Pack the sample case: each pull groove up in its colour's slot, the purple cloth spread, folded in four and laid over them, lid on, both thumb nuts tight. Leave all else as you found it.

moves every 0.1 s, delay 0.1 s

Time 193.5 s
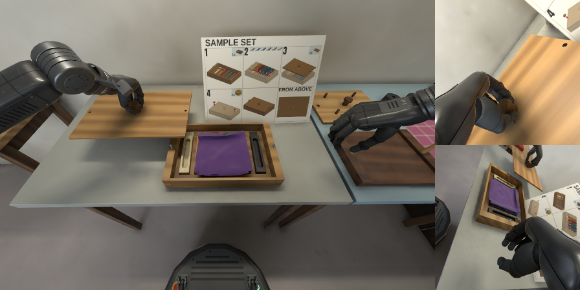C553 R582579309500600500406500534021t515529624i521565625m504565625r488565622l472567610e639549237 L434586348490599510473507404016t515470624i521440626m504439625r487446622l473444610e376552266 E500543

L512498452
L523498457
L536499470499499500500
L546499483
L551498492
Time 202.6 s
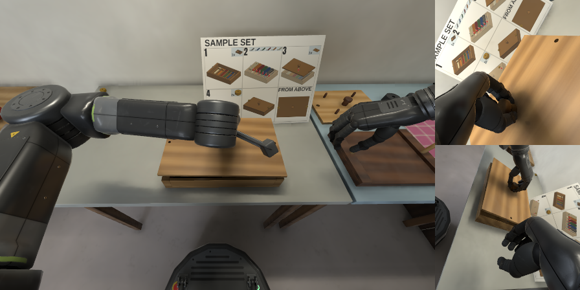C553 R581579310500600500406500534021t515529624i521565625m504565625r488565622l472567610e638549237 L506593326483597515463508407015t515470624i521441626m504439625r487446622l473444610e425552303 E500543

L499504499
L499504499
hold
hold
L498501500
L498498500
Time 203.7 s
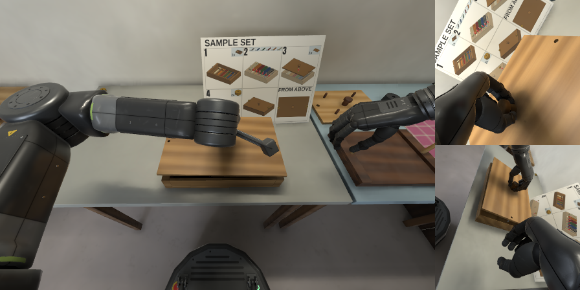C553 R581579310500600500406500534021t515529624i521565625m504565625r488565622l472567610e638549237 L506592326483597515463508407015t515470624i521442626m504439625r487446622l473444610e425550303 E500543

L499496499
hold
hold
hold
L500500498501499500500
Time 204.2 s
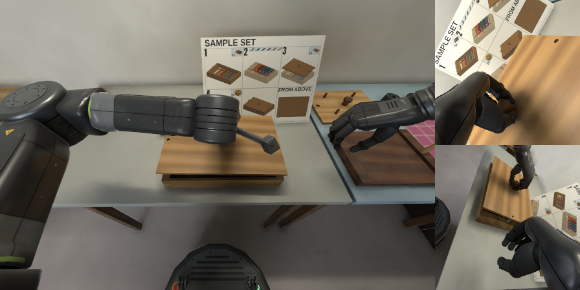C553 R581579310500600500406500534021t515529624i521565625m504565625r488565622l472567610e638549237 L506591326483597515463508407015t515470624i521442626m504439625r487446622l473444610e425550303 E500543

L500502498
L501504498500498500500t501490497
L500503499
L500503499
L499503499501500500500
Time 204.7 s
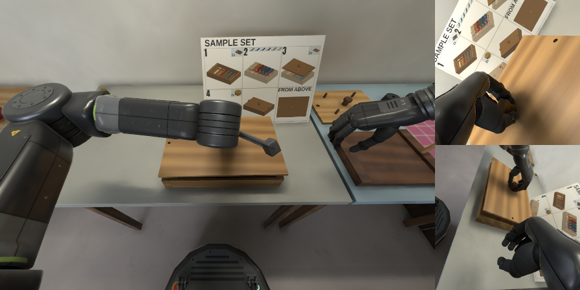C553 R581579310500600500406500534021t515529624i521565625m504565625r488565622l472567610e638549237 L506593325483597515465508407015t515470624i521442626m504439625r487446622l473444610e426551304 E500543

L499504499
L499504499
L499504499
hold
hold
L499501499
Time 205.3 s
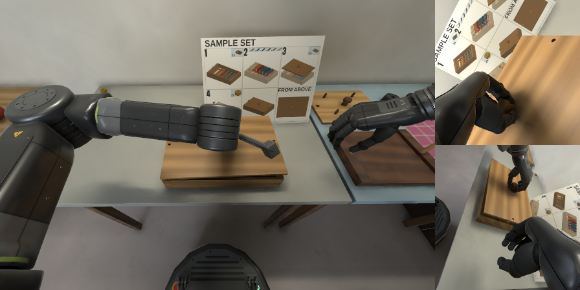C553 R581579310500600500406500534021t515529624i521565625m504565625r488565622l472567610e638549238 L506594326483597516465509407014t515470624i521442626m504439625r487446622l473444610e426552304 E500543

L499498499
L499496499
L499493499
L499491499
L499490499
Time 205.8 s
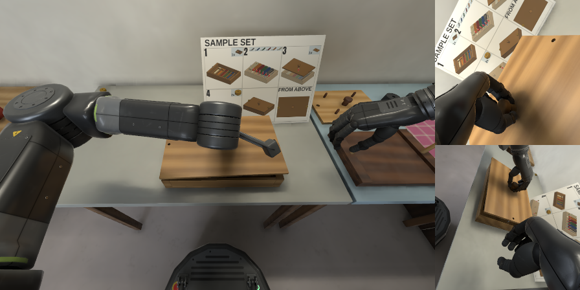C553 R581579310500600500406500534021t515529624i521565625m504565625r488565622l472567610e638549237 L506593325483597515465508407015t515470624i521442626m504439625r487446622l473444610e427551303 E500543

L499493499
hold
hold
L499499499500501500500
L499501499500502500500
L499502499500502500500
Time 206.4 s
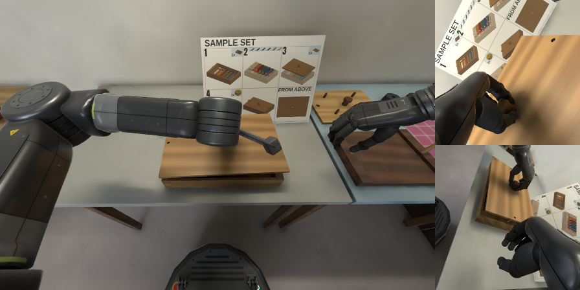C553 R581579310500600500406500534021t515529624i521565625m504565625r488565622l472567610e638549237 L506591326483597515465508407015t515470624i521442626m504439625r487446622l473444610e426551304 E500543

L499502499500502500500
L499503499
L499504499
L499505499
L499504499
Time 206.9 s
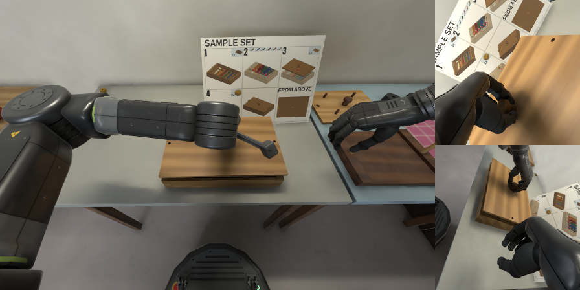C553 R581579310500600500406500534021t515529624i521565625m504565625r488565622l472567610e638549237 L506594326483597516462508408015t515470624i521442626m504439625r487446622l473444610e426552303 E500543

L499502499
hold
hold
L499500499e501497500
L499503499
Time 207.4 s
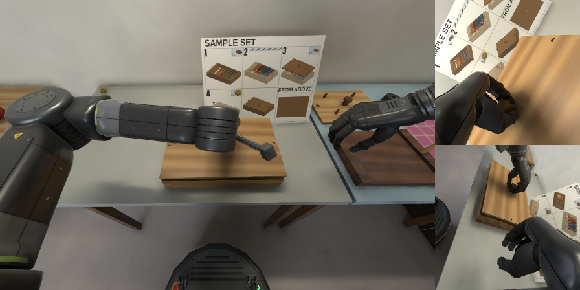C553 R581579310500600500406500534021t515529624i521565625m504565625r488565622l472567610e638549237 L506595326483597516462508408015t515470624i521442626m504439625r487446622l473444610e425553303 E500543

L499504499500501500500
L499504499
L499504499
L500503498
L500501499
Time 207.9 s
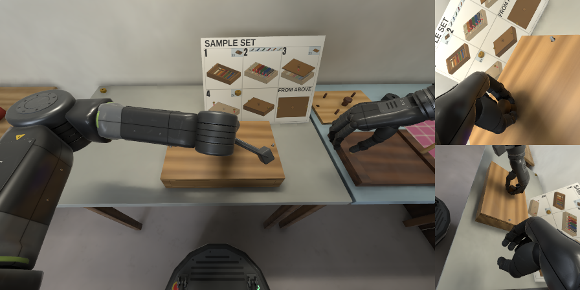C553 R581580310500600500406500534021t515529624i521565625m504565625r488565622l472567610e638549237 L506599326483597516462508408015t515470624i521442626m504439625r487446622l473444610e425554303 E500543

hold
L499499499
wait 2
L499500499t501492498i500502499m500505498
Lt500502501i501490502m500498500r501503497l500501499
Lt500520503i501478503m500487502r502515483l504509493
Lt499535501i502461500m500465502r503516464l509519475
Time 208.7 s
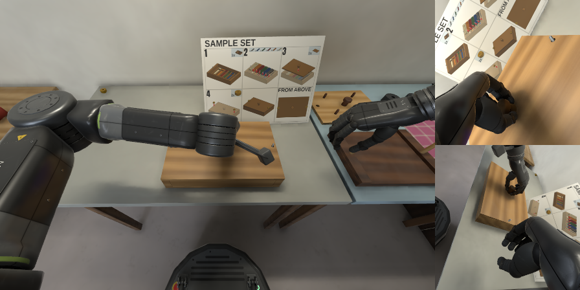C553 R581580310500600500406500534021t515529624i521565625m504565625r488565622l472567610e638549238 L506598326483597516462508408025t515473625i522431628m504435626r489451617l474448607e425554303 E500543

Lt499535499i501470498m502460499r501510453l506515461
Li501479496m502472498r500500468l501505462
Lt503513498i501489497m502487498r500495485l499497479
Lt504510498m501496499r500498495l500499493
Lt503510497r500499496l500500498
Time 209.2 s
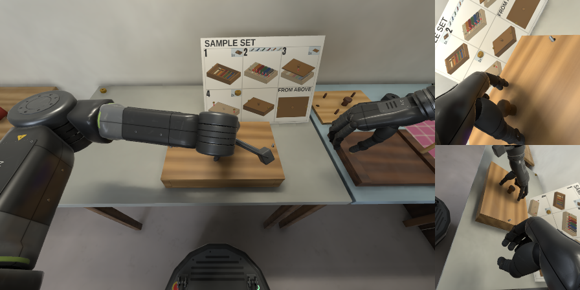C553 R581580310500600500406500534021t515529624i521565625m504565625r488565622l472567610e638549238 L506599326483597515461508408096t514509624i524395625m506394626r490460569l479461563e425554303 E500543

Ll500500498
Rt500499500i500502501 Lt501505498l500500498
Rt499490502i501512503m500506502r500495497l500499499 Lt501501499
Rt499476502i502523502m501520503r501482484l503487494 Lt500498501
Rt500466499i502533498m502531501r502475465l506476480 Lt499495502
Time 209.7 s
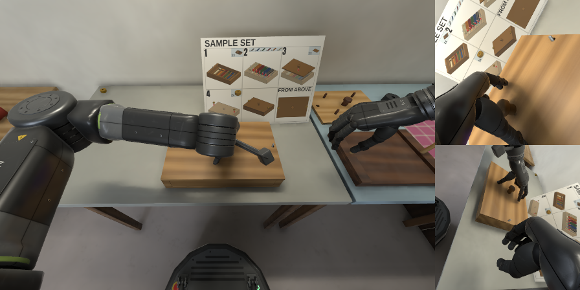C553 R581580310500600500406500534033t515523626i521573628m504569627r488561619l473566609e638549238 L506599326483597516461508408096t516518621i524394624m506394625r490459566l479461560e425554303 E500543

Rt501469497i502526497m502531499r502481456l506475463
Ri501517497m501522497r501495468l503487459 Lt499496501
Rr500501482
Rr500502494 Lt500497501
Rr500501496
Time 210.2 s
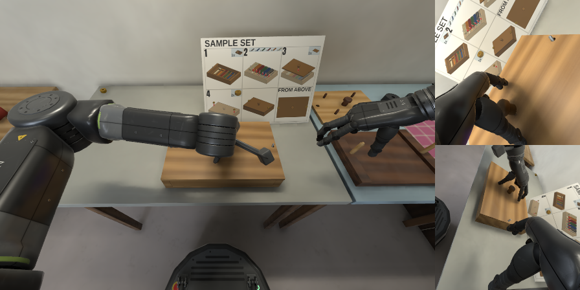C553 R581580310500600500406500534096t515488623i523604625m506606625r490540568l479539561e638549238 L506599326483597516461508408096t515512623i524394624m506394625r490459566l479461560e425554303 E500543

Rr500500498l500500499 L499492499
L499478499
Rr500500499 L499467499
L499462499t500501500
L499470499e503480500
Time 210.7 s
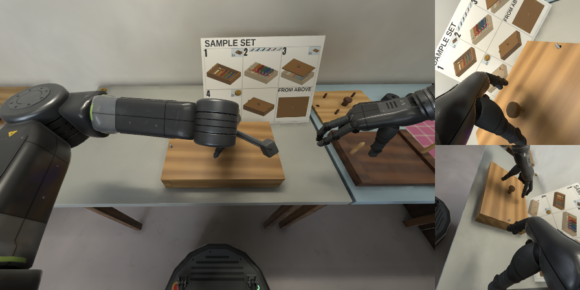C553 R581580310500600500406500534096t515487623i523604625m506606625r490540566l478539560e638549238 L506588326483597516461508408096t515511623i524394624m506394625r490459566l479461560e425549303 E500543

L499483499e502487500
hold
hold
B500501500
B502507500
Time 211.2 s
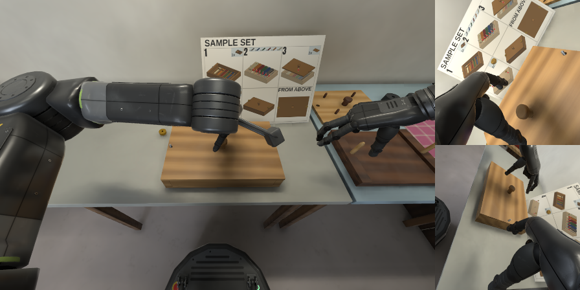C553 R581579310500600500406500534096t515488623i523604625m506606625r490540566l478539560e638549238 L506584326483597516462508408096t515512623i524394624m506394625r490459566l479461560e425546303 E500543

B506517501
L497500500500500500500 B510530501
B513542501
B516551501
B519559502
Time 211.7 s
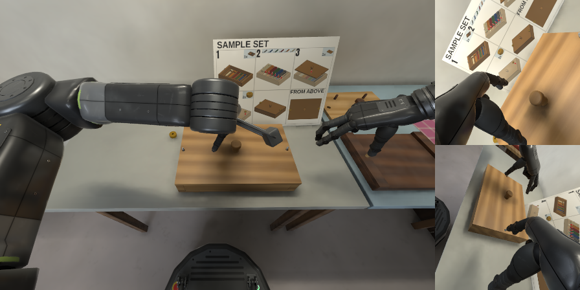C553 R580579310500600500406500534096t515488623i523604625m506606625r490540566l478539560e640549237 L505584326482597516462508408096t515512623i524394624m506394625r490459566l479461560e427546303 E500543

B520563502
B520563502
B519561502
B518557502
B515549501
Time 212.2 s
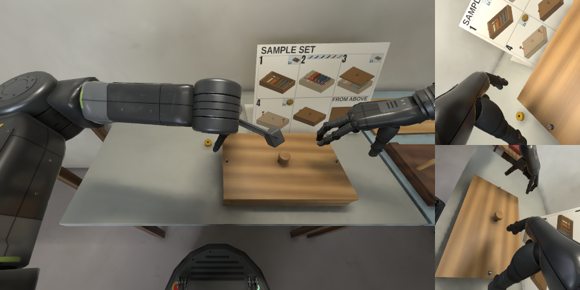C553 R582579310500600500406500534096t515488623i523604625m506606625r490540566l478539560e639549237 L506584325483597516461508408096t515512623i524394624m506394625r490459566l479461560e427546303 E500543

B513540501
B509528501
B505516501
hold
hold
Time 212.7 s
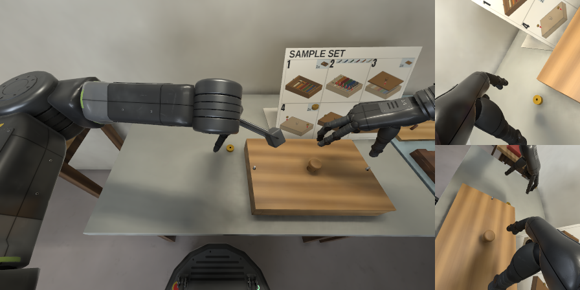C553 R582579309501600500406501534096t515488623i523604625m506606625r490540566l478539560e639549237 L507584325483597516461508408096t515512623i524394624m506394625r490459566l479461560e427546303 E500543

hold
hold
hold
hold
hold
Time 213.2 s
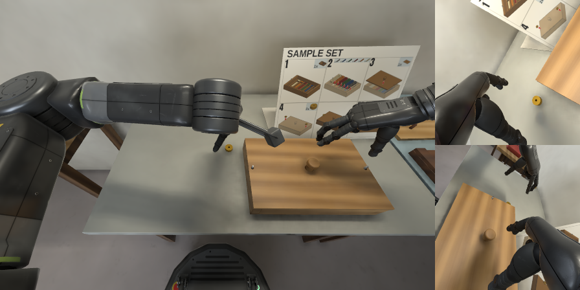C553 R581579310500600500406500534096t515488623i523604625m506606625r490540566l478539560e638549238 L506584326482597516461508408096t515512623i524394624m506394625r490459566l479461560e426546303 E500543

hold
R479500506500488500500t500503501i500497501m500497500 L483499515500496499500t500498501i500503501m500503500
R457502514500476500500t500508502i500492501m500492500 L466499531499492497500t500492501i500508501m500508500
R442503519500468500500t500512501i500489500m500488500 L454500542498490496500t500488501i500511501m500512500
R444503519500468500500t500512500m500488500 L455500541498490496500t500487501i500512500m500512500
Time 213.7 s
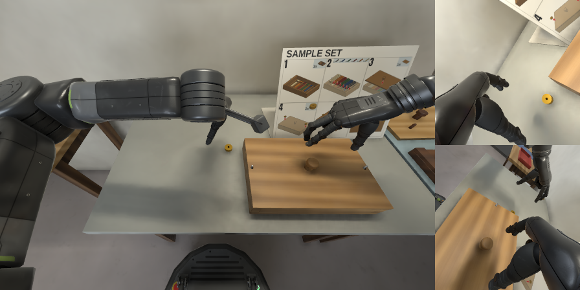C553 R571580313500600500401500514091t515493625i523597627m506601625r490540566l478539560e636549247 L498584333484598514468508406093t515508624i524401626m506400625r490459566l479461560e420547302 E500543

R445503517500468500500t500510500i500496498m500488500e468499564 L456499540499490497500i500511500m500512500e472502488
R447503517500469500500t499511500i500494499m500488500e462499562 L458498539499490497500i500511500m500512500
R447503517501469500500t500513500i500489500m500488500e456499559 L458498538499490497500t500497498i500511500m500512500
R445503517500468500500t500511500i500488500m501488500e448501558 L457498539499490496500t500492499i500511500m500512500
R444503518500468500500t500510500i500488500m501495500e442501554 L456499540500490496500t500490500i500505500m500505500
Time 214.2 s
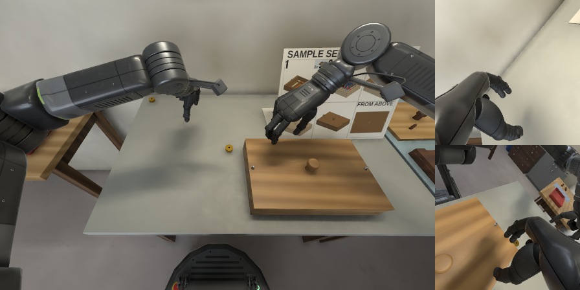C553 R545582322500600500408500460055t515512625i523583625m506581625r490540566l478539560e620549278 L477585353487599508485506401060t515494625i524420626m506419625r490459566l479461560e407549296 E500543

R446503518500469500500t500502500i500495500m500495500e437500548 L456499540500490496500t500488500i500505500m500505500
R446505517501468500500t500502500i500496500e431500543 L456499540499490497500t500499500i500502500m500501500
R448507516501470500500i500499500m500499500e429500535 L457498539499490497500t500496499i500506499m500505499r500500498l500499498
R457518513500477500500t500506499i500496499m500498499r500500499l500500499e439506524 L458498538499490497500t500497500i500502500m500502500r500501500l500499500
R467531510500484500500t500501500i500499500m500499500r500500499l501500500e453512515 L457499539499490497500t500495500m500501500
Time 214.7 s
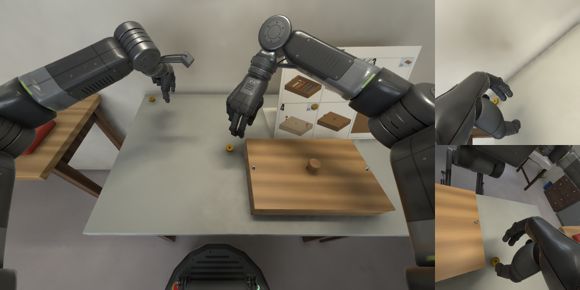C553 R519585331500600500441500419041t515518625i523574625m506574625r490540566l478539560e589549300 L456585373492600504502504400042t515484624i524428625m506427625r490459565l478461559e402550293 E500543

R483540505501492500500t500504500i500498500m500497500l501500500 L459499539499490497500t500498500i499500500m500501500r500500501
R494542502t500499500i500501500m500500501r500500501 L459499540500490497500t500494499i500503499m500503499r500499499l501500499
R501527500 L461499539500490497500t500499500i500499500m500499500r500499500l501500500
Rt500499500m500501500 L461502538500490497500
L467514532500492498500
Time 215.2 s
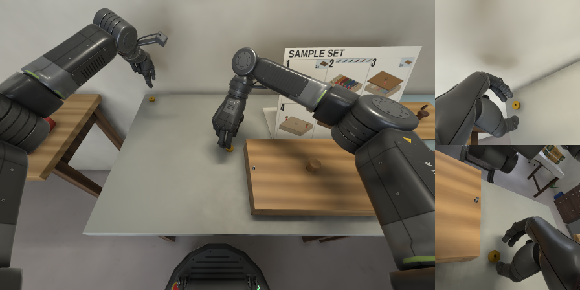C553 R512602333500600500450500413038t515520624i523573625m506573626r490540566l479539559e576557304 L433585394499600500521500402037t515479624i523427625m506427625r490459566l479460560e410549297 E500543

L474528524500495499500
L486540513500497500500
L495541505
L501528500
L502511499
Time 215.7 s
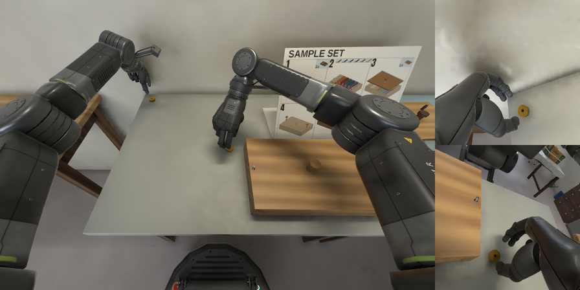C553 R512602333500600500450500413038t515520624i523574625m506573625r490540566l479539559e577557304 L425602401500600499526499404038t515480624i523427626m506426625r490459566l479460560e417556300 E500543

hold
hold
hold
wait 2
R501499498 L503498498
R502499498
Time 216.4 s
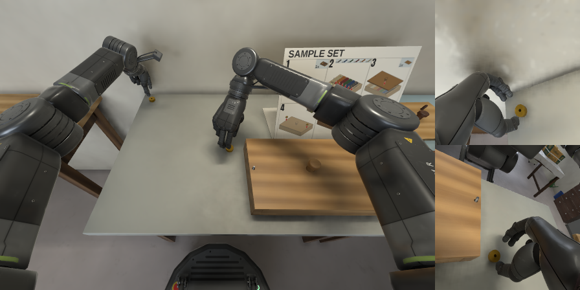C553 R512602333500600500450500413038t515520624i523574625m506573625r490540566l479539559e576557304 L426602401500600500526500404038t515480624i523427626m506426625r490459566l479460560e417556300 E500543

hold
hold
hold
R500511499 L501510498
R500523500 L500522498
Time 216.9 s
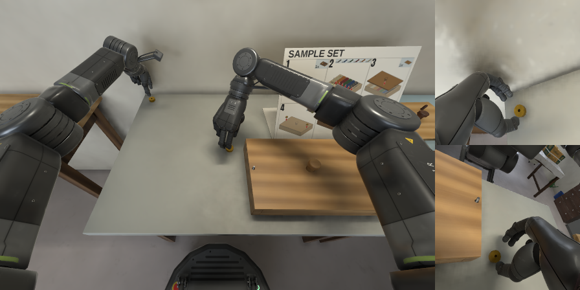C553 R512602333500600500450500413038t515520624i523574625m506573625r490540566l479539559e577557304 L426602401500600500526500404038t515480624i523427626m506426625r490459566l479460560e417556300 E500543

R500529499 L500529498
R500524500e497510500 L500523499e504509499
R501515499500500501500 L501513498e503504500
L500503498501500500500
hold
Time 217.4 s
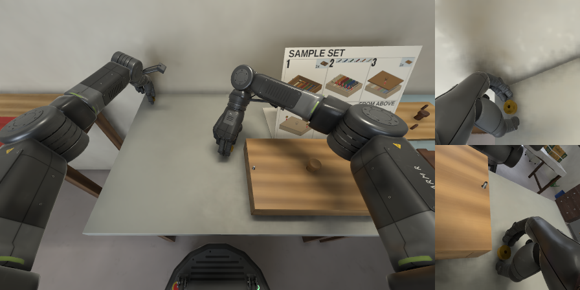C553 R512613333500600500450500413038t515520624i523574625m506573625r490540566l479539559e576562303 L426613401500600500526500404038t515480624i523427626m506426625r490459566l479460560e418561299 E500543

hold
R500499499 L501499499
hold
hold
Rt500505500i500496500m500495500 Lt500496500i500505500m500504500
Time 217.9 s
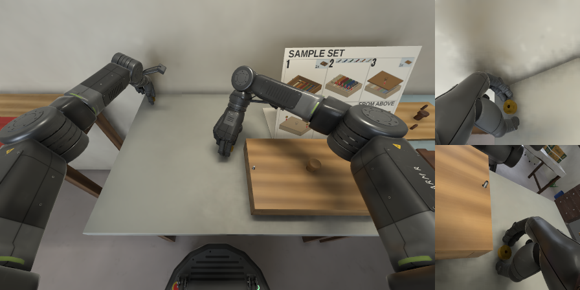C553 R512613333500600500450500413038t515520624i523574625m506573625r490540566l479539559e576562303 L426613401500600500526500403038t515480624i523427626m506426625r490459566l479460560e418561299 E500543

hold
Rt500505500m500495500 Lt500496500i500506500m500504500
Rt500504500i500497500m500495500 Lt500496500i500506500m500504500
Rt500504500i500497500m500495500 Li500506500m500504500
Rt500504500i500496500m500495500 Lt500496500i500506500m500504500
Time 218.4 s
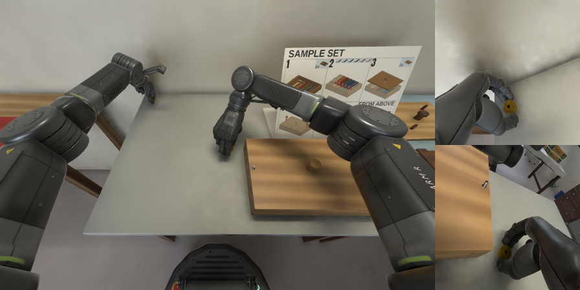C553 R512613333500600500450500413026t515527624i523569625m506566625r490540566l479539559e576562303 L426613401500600500526500403026t515474624i524434626m506432625r490459566l479460560e418561299 E500543

Rt500499500m500499500 Lt500496500i500501499m500504500
Ri500496501 Lt500501500i500500499m500504500
Lt500499500i500503500m501500500
Ri500495500 Lt500494498i500506499m500501499r500500499l500500499
Ri500493500 Lt501489498i499506499m500502499r500500497l500500497
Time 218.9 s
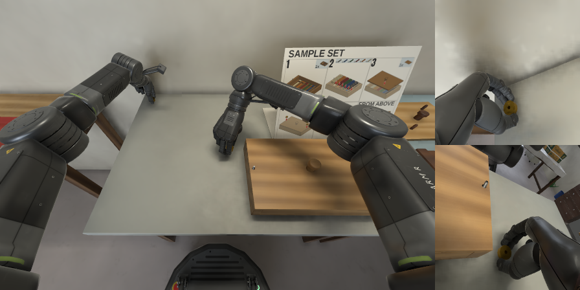C553 R512613333500600500450500413024t515526625i523564626m506565626r490540566l479539559e576562303 L426613401500600500526500403024t515474625i524436626m507436625r490459566l479460560e418561299 E500543

Rt500504499i500497499m500498499r500500499 Lt501490498m499503499
Rt501509498i500497498m500496498r500500497l500501498 Lr500500497l501500497
Rt501508499i500499499m500497499l500500497 Lr500500497
Ri499497499r500500497 Li499506498l500500498
Rt500508498i499496499m500496499r500500497l500500498 Lr500500497l500500498
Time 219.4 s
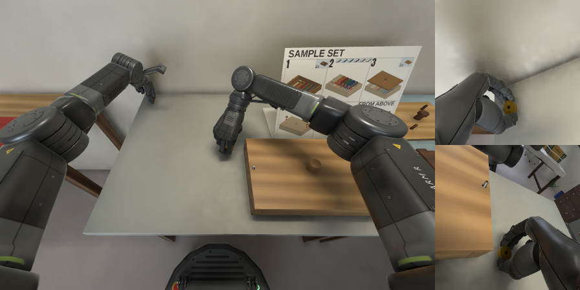C553 R512613333500600500450500413021t515527624i524562625m506564625r490540564l479539557e576562303 L426613401500600500526500403021t515473624i524437626m506436625r490460562l479460556e418561299 E500543

Rt500509498i499495499r500500497l501501498
Rr500500497l501501498 Lr500499497l500499498
Rr500500497l500501498
Rl500500498
Lr500499499l500499498
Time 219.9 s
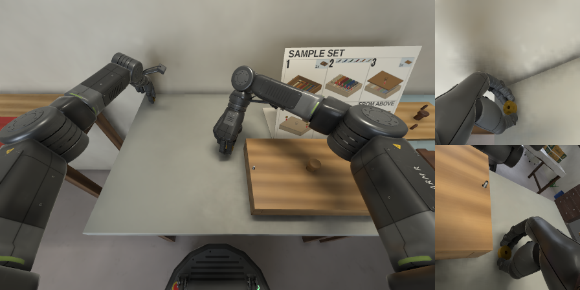C553 R512613333500600500450500413020t515528624i524562626m507564625r490540559l479540554e576562303 L426613401500600500526500403021t515473624i524437626m506436625r490459558l478459553e418561299 E500543

Rt501508498i499495498r500501498l500501498
hold
R501497499 L501496498r499499499
R501484499t501509498r499502499 L501483498
R501468499 L501467499
R500455499 L501454499
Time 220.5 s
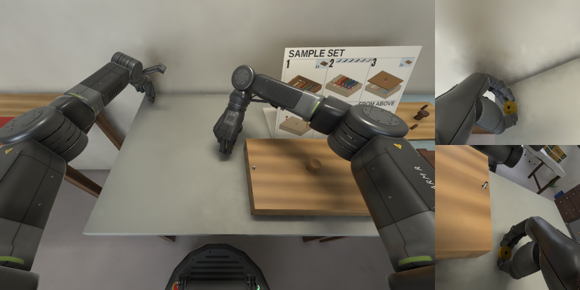C553 R512610333500600500450500413020t515527624i524561625m507563625r490542557l478541551e577559303 L426610401500600500526500404021t515473624i524437626m506436625r490457556l478458551e417558299 E500543

R501451498e497475503 L500451497
R501447499e496472502 L500447498
R501447499e495472502 L500446498
R500464499 L502463498
hold
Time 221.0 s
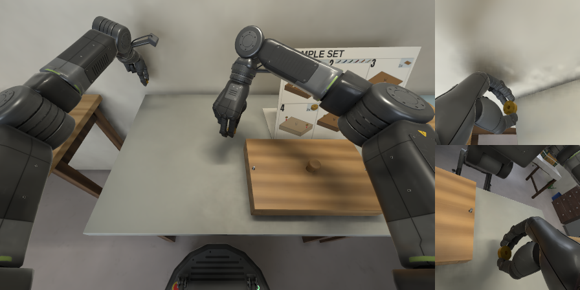C553 R512588333499600500450500413020t515527624i524561625m507563625r490542556l478541551e576549304 L426588401500600501526501404021t515473624i524437626m506436625r490457556l478458551e417549300 E500543

R500498499 L501498499
hold
hold
hold
hold
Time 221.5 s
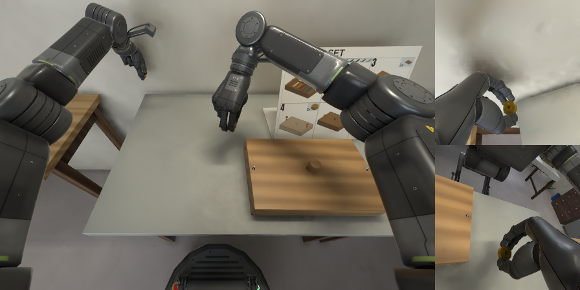C553 R512584333500600500450500413020t515527624i524561625m507563625r490542556l478541551e576547304 L426584401500600500526500403021t515473624i524437626m506436625r490457556l478458551e418547300 E500543

L500498498
R502499499
hold
hold
hold
B499497500
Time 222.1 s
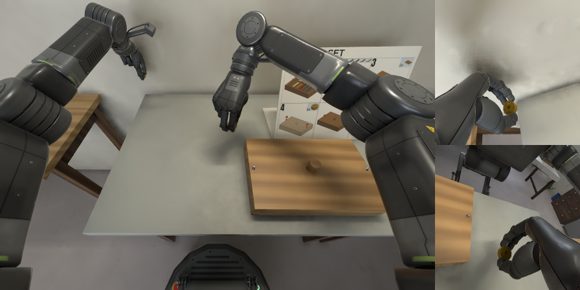C553 R512584333500600500450500413020t515527624i524561625m507563625r490542556l478541551e576547304 L426584401500600500526500403021t515473624i524437626m506436625r490457556l478458551e418547300 E500543

B496490500
B491478500
B485466499
B481456499
B478449499
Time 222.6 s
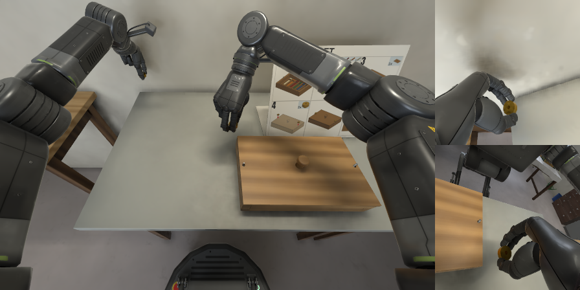C553 R513584332500600500450500413020t515527624i524561625m507563625r490542556l478541551e576547304 L427584401500600500526500403021t515473624i524437626m506436625r490457556l478458551e416547300 E500543

B475442499
B474440499
R499499499 B473438499
B474439499
B475443499
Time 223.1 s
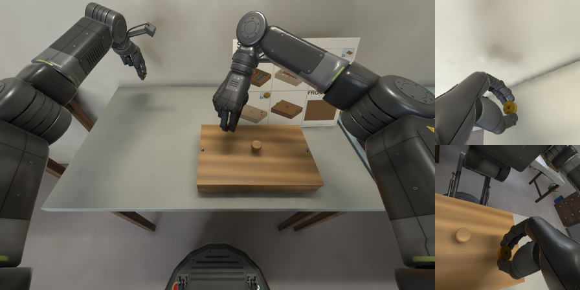C553 R513584333500600500450500413020t515527624i524561625m507563625r490542556l478541551e573547305 L426584401500600500526500403021t515473624i524437626m506436625r490457556l478458551e414547301 E500543

B478450499
Rt502509498i500496499m499495498 B482458500
B487469500
B491480500
hold
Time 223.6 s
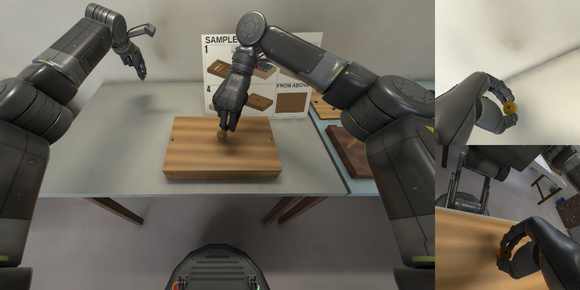C553 R512584333499600500450500413020t516527624i524561625m506563625r490542556l478541551e574548305 L425584401499600500526500404021t515473624i524437626m506436625r490457556l478458551e417547301 E500543

hold
hold
hold
hold
R502498498500500500500
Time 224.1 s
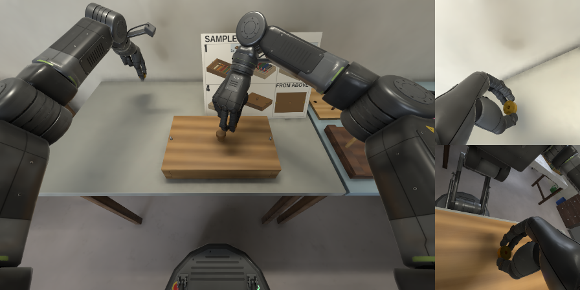C553 R512584333500600500450500413020t516527624i524561625m506563625r490542556l478541551e576547304 L426584401500600500526500403021t515473624i524437626m506436625r490457556l478458551e418547300 E500543

hold
hold
Lt502492498i499507498
hold
hold
